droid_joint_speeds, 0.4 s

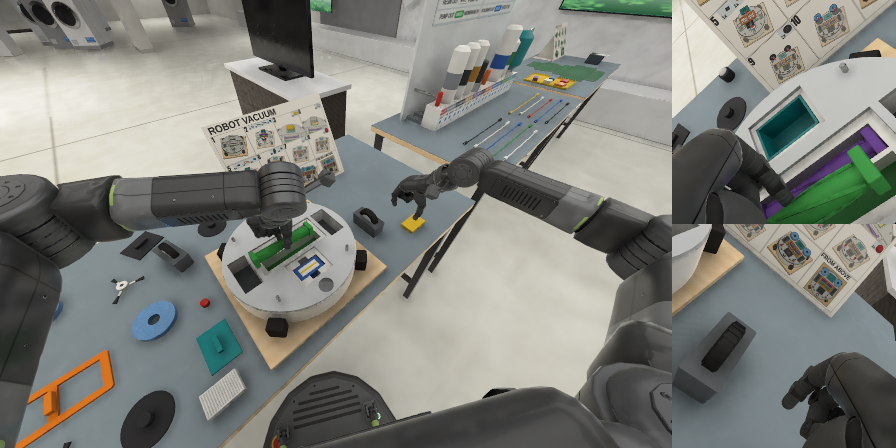R joints 71 66 -74 96 82 -50 -1, 524 -323 903, 0 0 -100, 87 50 0, 40, tips 15 9 125, 15 85 126, 6 44 74, -10 40 66, -21 39 59. L joints 93 19 -93 108 64 -102 116, 439 39 948, -12 -4 -99, -86 -49 12, 11, tips 15 -27 124, 15 -63 126, 7 -45 63, -10 -42 56, -22 -41 51. Torso joints 289. Base. Head -11 46. Camera 93 -19 1377, 65 -14 -75, -20 -98 1

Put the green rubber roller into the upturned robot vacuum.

[-0.14, 0.11, 0.05, -0.21, 0.26, 0.11, -0.43, 0.58, 0.000, 0.000, 0.000, 0.000, 0.000, 0.000, 0.000, 0.000, 0.000, 0.000, 0.000, 0.000, 0.000, 0.000, 0.000, -0.03, -0.12, 0.00, -0.12, -0.02, 0.01, 0.00, 1.00, 0.000, 0.000, 0.000, 0.000, 0.000, 0.000, 0.000, 0.000, 0.000, 0.000, 0.000, 0.000, 0.000, 0.000, 0.000, 0.000, 0.000, 0.000, 0.000, 0.00, 0.00]
